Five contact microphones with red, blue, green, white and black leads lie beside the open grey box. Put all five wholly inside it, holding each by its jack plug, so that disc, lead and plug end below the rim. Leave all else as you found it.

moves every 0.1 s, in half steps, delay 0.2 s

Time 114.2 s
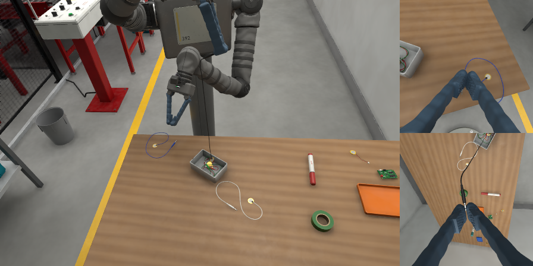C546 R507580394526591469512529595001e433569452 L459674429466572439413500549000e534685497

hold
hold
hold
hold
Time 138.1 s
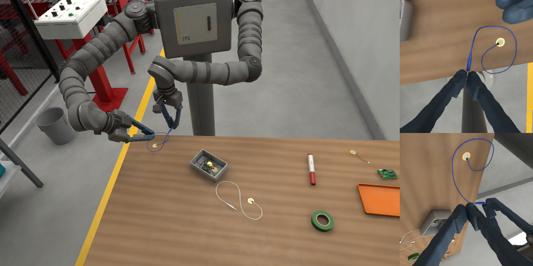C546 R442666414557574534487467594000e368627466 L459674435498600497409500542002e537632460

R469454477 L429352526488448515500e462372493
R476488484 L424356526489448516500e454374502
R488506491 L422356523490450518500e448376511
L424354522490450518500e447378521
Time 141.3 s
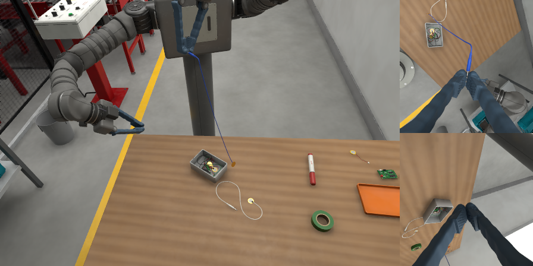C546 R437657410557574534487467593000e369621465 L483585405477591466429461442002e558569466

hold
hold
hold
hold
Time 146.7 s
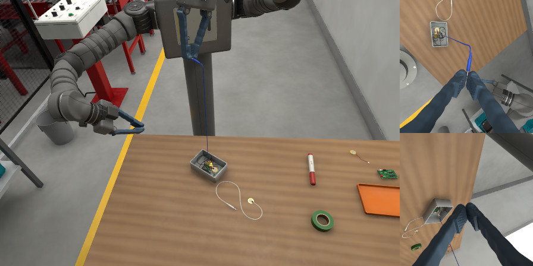C546 R437657410557574534487467593000e369621465 L487594412478592467429462441002e568574466

L394564477505500497500
L446562421504500500500
L497564386504500500500
L559566371
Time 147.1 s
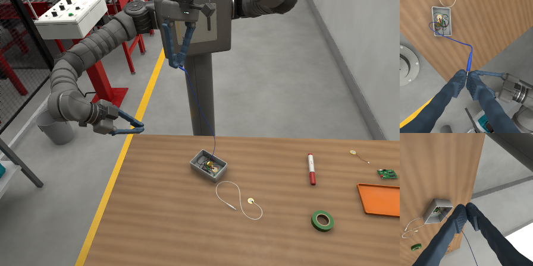C546 R437657410557574534487467593000e369621465 L473603416480593470428465440002e557576463

L603566382502500499500
L632566418502500499500
L638564464e603562499
L611564523503500498500
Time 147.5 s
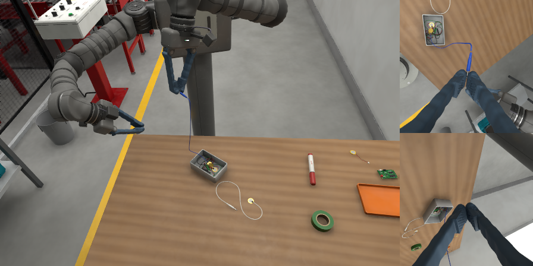C546 R437657410557574534487467593000e369621465 L477614398480594473427468439002e553585460

L574564569
L517564607505500497500
L465566625507500496500
L414566619e482510494
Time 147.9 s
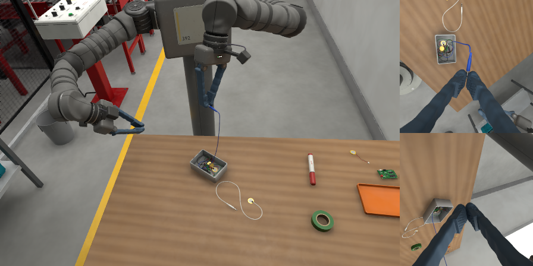C546 R437657410557574534487467593000e369621465 L496626399481594474427468439002e574596461

L384564598507500496500e436510481
L370562553508500497500
L378558505
L413556451506500499500
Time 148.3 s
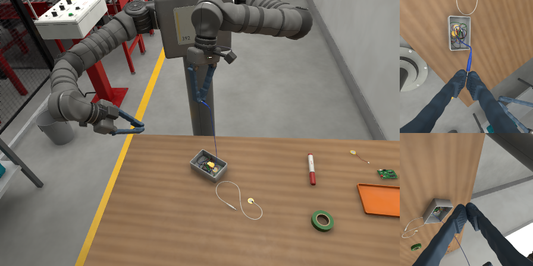C546 R437657410557574534487467593000e369621465 L484636417483596476427471438002e568597459

L455554413
L515552387502500499500
L564552383502500499500e500554496
L607552403502500499500
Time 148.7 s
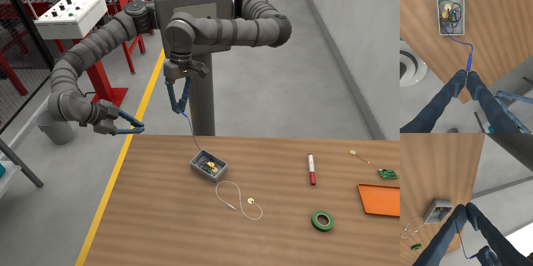C546 R437657410557574534487467593000e369621465 L470645410484597481426475437002e554603457

L628552437502500499500
L619552487502500499500
L590550536503500498500
L533552579
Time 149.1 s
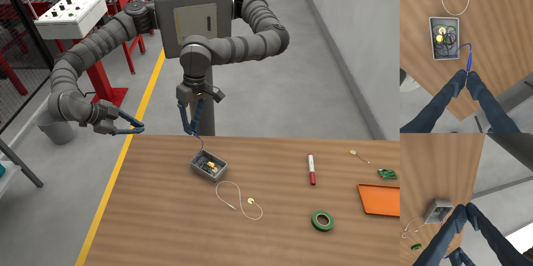C546 R437657410557574534487467593000e369621465 L483653396485597482426477437002e558609457

L478552605505500497500
L423552607507502496500e479520497
L392552591
L384552549508500497500
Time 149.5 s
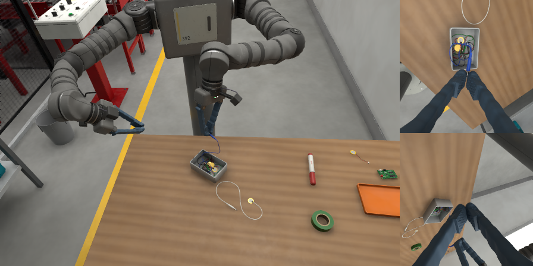C546 R437657410557574534487467593000e369621465 L491662407485597483426478437002e571615459

L402550505
L451550455504500500500
L502550421502500499500
L561550405502500499500
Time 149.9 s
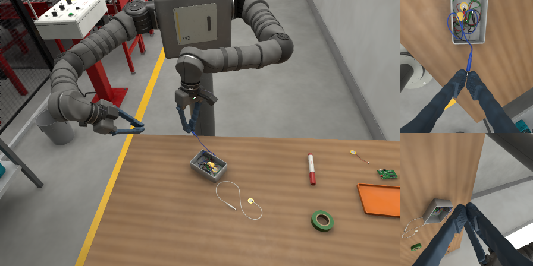C546 R437657410557574534487467593000e369621465 L474671415488598487425482436002e556618457

L596552412502500499500
L589556435502500499500
L560562465503500498500
L528568485
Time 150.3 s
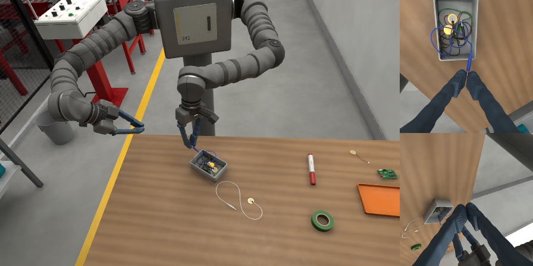C546 R437657410557574534487467593000e369621465 L482679401488599489425484436002e558623458

L513570494502500496500
L508566497
L504556500
L502536499500500500500
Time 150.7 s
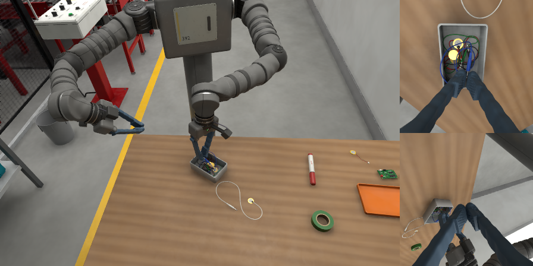C546 R437657410557574534487467593000e369621465 L488690398489599491425486436002e557629459

L500518500
hold
hold
hold
